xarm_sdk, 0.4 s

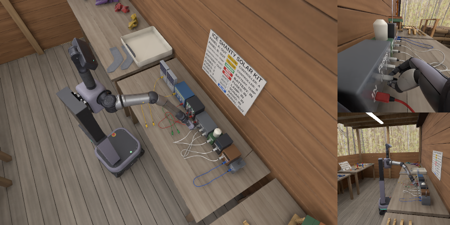R 511 -607 852, 63 -35 -69, -49 -87 0, 1, tips 6 30 103, 14 49 105, 6 38 52, -8 36 47. Base. Camera -215 -951 2340, 38 35 -86, 69 -73 1
arm.set_servo_cartesian([510.8, -606.6, 852.0, -179.6, -46.3, -29.7])
arm.set_gripper_position(7)
arm.move_thumb(6.3, 30.0, 102.7)
arm.move_index(13.8, 48.6, 105.4)
arm.move_middle(5.7, 37.9, 52.3)
arm.move_ring(-8.5, 35.8, 47.4)
base.move(0.0, 0.0, 0.0)

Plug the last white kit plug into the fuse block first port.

arm.set_servo_cartesian([508.9, -604.5, 851.6, -179.4, -46.3, -29.6])
arm.set_gripper_position(96)
arm.move_thumb(12.6, 22.6, 104.6)
arm.move_index(12.4, 56.3, 105.4)
arm.move_middle(5.7, 36.7, 59.9)
arm.move_ring(-8.4, 34.2, 53.0)
base.move(-0.1, 0.0, 0.0)
